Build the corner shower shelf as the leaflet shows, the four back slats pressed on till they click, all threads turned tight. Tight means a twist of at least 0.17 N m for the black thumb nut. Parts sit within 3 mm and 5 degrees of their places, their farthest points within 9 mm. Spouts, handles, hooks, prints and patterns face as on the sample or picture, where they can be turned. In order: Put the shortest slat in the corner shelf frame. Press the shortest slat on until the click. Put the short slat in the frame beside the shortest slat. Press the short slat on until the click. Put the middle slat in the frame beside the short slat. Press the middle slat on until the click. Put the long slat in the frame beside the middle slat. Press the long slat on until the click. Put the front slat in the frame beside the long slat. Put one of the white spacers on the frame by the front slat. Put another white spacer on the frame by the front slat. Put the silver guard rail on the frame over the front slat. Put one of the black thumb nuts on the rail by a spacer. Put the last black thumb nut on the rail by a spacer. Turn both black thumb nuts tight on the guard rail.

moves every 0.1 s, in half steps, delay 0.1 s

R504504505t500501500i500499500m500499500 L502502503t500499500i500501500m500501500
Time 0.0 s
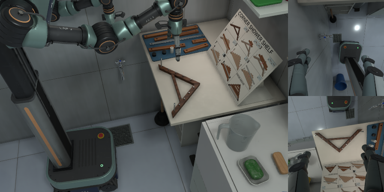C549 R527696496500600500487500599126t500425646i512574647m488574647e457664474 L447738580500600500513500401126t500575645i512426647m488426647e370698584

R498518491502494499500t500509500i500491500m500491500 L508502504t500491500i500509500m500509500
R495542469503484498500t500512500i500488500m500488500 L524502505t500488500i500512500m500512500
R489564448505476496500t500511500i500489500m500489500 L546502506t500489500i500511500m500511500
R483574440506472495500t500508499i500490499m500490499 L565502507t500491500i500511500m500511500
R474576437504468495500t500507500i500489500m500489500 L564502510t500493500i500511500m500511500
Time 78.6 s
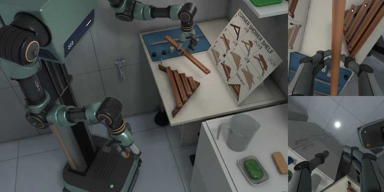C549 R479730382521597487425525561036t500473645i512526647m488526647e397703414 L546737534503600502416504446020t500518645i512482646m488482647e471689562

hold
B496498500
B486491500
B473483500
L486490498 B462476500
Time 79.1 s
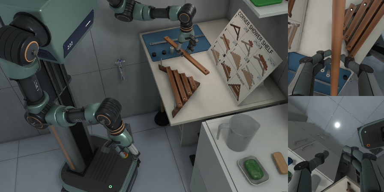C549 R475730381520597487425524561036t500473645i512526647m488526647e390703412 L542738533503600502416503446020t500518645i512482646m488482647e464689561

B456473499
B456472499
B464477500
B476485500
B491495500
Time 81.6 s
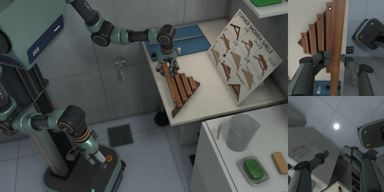C549 R449730376521597487425525561036t500473645i512526647m488526647e367703407 L521743500503600501401503485020t500518645i512482646m488482647e444697525

L498508501
hold
hold
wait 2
L498498501
hold
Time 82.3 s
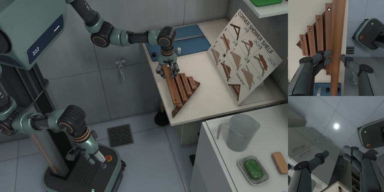C549 R449730376521597487425525561036t500473645i512526647m488526647e367703407 L521745500503600501401503484020t500518645i512482646m488482647e444697525

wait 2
L496502501500502500500
L494506499
L494508499
L497508500
L497508500
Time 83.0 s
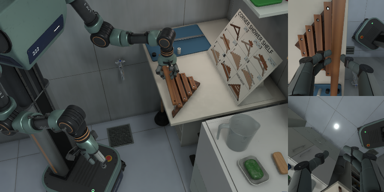C549 R449730376521597487425525561036t500473645i512526647m488526647e367703407 L520746500503600500401503485020t500518645i512482646m488482647e443697525

L497506500
L497504500
L498502501
hold
hold
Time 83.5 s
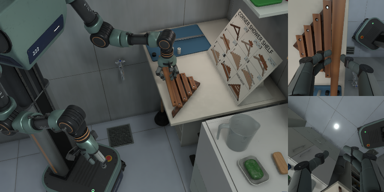C549 R449730376521597487425525561036t500473645i512526647m488526647e367703407 L520748500503600501401503485020t500518645i512482646m488482647e443698525

L497498500
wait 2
L497504500t500493498m500508497
L497510500
L497510500
L498506501
L498502501
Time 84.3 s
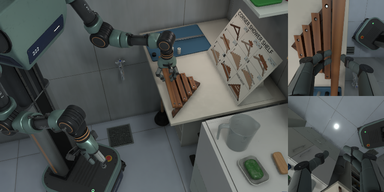C549 R449730376521597487425525561036t500473645i512526647m488526647e367703407 L520750500503600501401503485020t500519646i512482646m488482646e443698525

L498500501
hold
hold
L499498498
L500498500
hold
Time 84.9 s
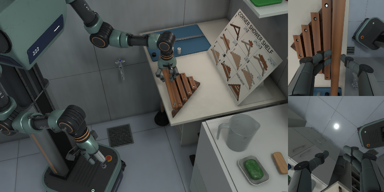C549 R449730376521597487425525561036t500473645i512526647m488526647e367703407 L520751500503600501401503485020t500519646i512482646m488482646e443698524

hold
L497498500
Lt500491497m500506498
hold
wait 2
L497512500
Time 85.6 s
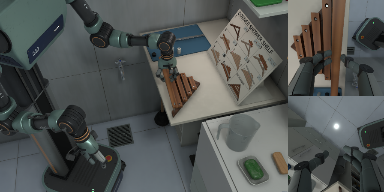C549 R449730376521597487425525561036t500473645i512526647m488526647e367703407 L520751500503600501401503485020t500519646i512482646m488482646e443698524

L497528500
L498538501
L498536501
L498524501
L497514500
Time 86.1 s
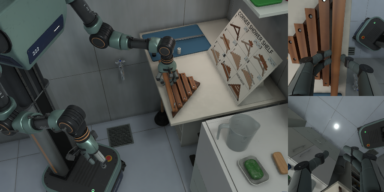C549 R449730376521597487425525561036t500473645i512526647m488526647e367703407 L520759500503600500401503485020t500519646i512482646m488482646e442698523

L497506500
hold
hold
L498498501
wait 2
L498498501t500493498i500505498m500504499
Lt500498499i500502499m500502499
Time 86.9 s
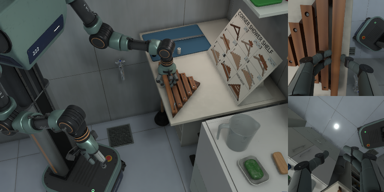C549 R449730376521597487425525561036t500473645i512526647m488526647e367703407 L520761500503600500401503485020t500519646i512482646m488482646e442698523

Lt500501500i500499500m500499500
L498494501t500502500i500498500m500498500
L499476506500496500500
L500458517500492500500
L505462551500480500500t500501500
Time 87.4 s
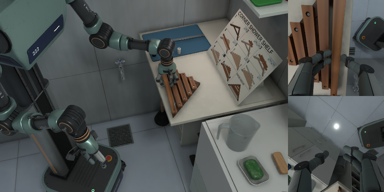C549 R449730376521597487425525561036t500473645i512526647m488526647e367703407 L521758501503600501401503483024t500521646i512480646m488480646e443698525

L510478584500470500500
L514490607500464500500
L514498607498464501500
L513500605498462501500
L513498602500462500500
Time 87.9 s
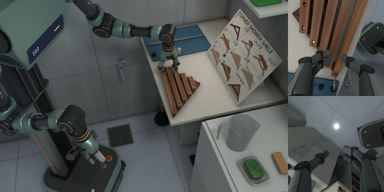C549 R449730376521597487425525561036t500473645i512526647m488526647e367703407 L524754524503600501410503456025t500522646i512480646m488480646e445692545

L513498605502464499500
L512498608500466500500
L512498608500474500500
L513500609500484500500
L514500607
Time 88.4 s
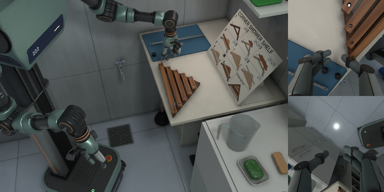C549 R449730376521597487425525561036t500473645i512526647m488526647e367703407 L528754553502600502426502432025t500522646i512480646m488480646e449682560

L514500599
L510506577502500499500
L503514545
L500510520
L498502507
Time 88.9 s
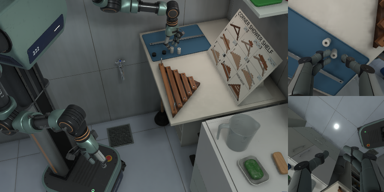C549 R450730376521597487425525561036t500473645i512526647m488526647e367703407 L531757573502600502428502431025t500522646i512480646m488480646e453678563

hold
hold
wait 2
L498498497
hold
hold
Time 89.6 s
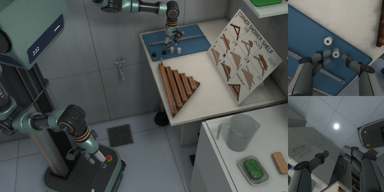C549 R450730376521597487425525561036t500473645i512526647m488526647e367703407 L531757573502600502427503431025t500522646i512480646m488480646e453678563

hold
L499510498500498500500
L498520497500496500500
L498522497
L497514500
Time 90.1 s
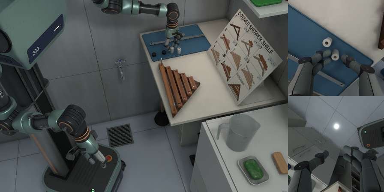C549 R450730376521597487425525561036t500473645i512526647m488526647e367703407 L531760573502600502429503430025t500522646i512480646m488480646e454679561

L497508500
hold
hold
hold
L497498500t500494499i500504500m500504500
L497500500
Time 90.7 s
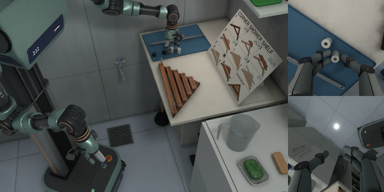C549 R450730376521597487425525561036t500473645i512526647m488526647e367703407 L531762573502600502429503430024t500521646i512480646m488480646e455679560

Li500504500m500504500
Lt500495500i500505500m500504500
Lm500504500
Lt500496500i500504500m500504500
Lt500501500i500502500m500505500
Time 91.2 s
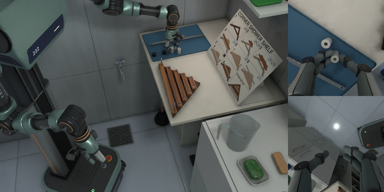C549 R450730376521597487425525561036t500473645i512526647m488526647e367703407 L531762573502600502429503430012t500515646i512486647m488485647e455679560

L498490497t500497499i500502499m500502499
L498470497t500494497i500504498m500503498
L496452488500502500500t500490496i500505498m500504498
L494450452500510500500i500505498m500505498
L493458416500516500500
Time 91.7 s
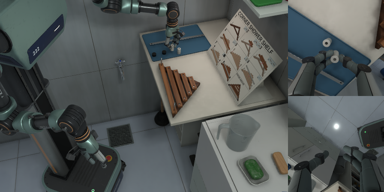C549 R450730376521597487425525561036t500473645i512526647m488526647e367703407 L531755569502600502427503432010t500513645i512487646m488486646e452678563

L492470392500520500500i500506498m500506498
L493478386500520500500
L492484384498522501500
L493484386498524501500
L493484386500524500500
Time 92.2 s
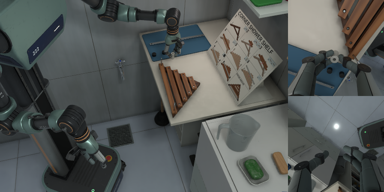C549 R450730376521597487425525561036t500473645i512526647m488526647e367703407 L529749539502600501415502448010t500513645i512487646m488486646e450687553

L494482388500522500500
L493484386500522500500
L493484389500522500500
L492484384498522501500
L493484386498520501500
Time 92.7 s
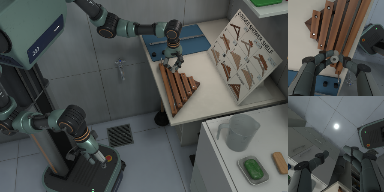C549 R449730376521597487425525561036t500473645i512526647m488526647e367703407 L528745510502600501406502466010t500513645i512487646m488486646e450694531

L491484387499514498500
L493484389499508498500
L493484389500504500500
L493484386
L493484389
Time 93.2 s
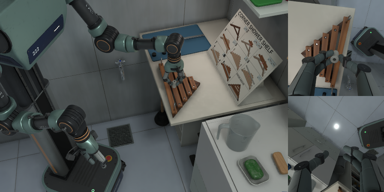C549 R449730376521597487425525561036t500473645i512526647m488526647e367703407 L527742480502600501404502473010t500513645i512487646m488486646e451693506

L493484393
L494486415
L494490442
L496500471499500498500
L497508492
